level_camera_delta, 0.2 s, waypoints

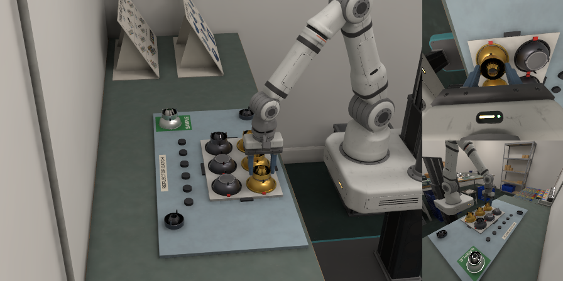R 156 1088 1510, 1 100 0, -99 1 -10, 55. Base. Camera 1166, 0 54 84, 100 0 0

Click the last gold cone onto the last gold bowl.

R500511500500499501487 B500500500
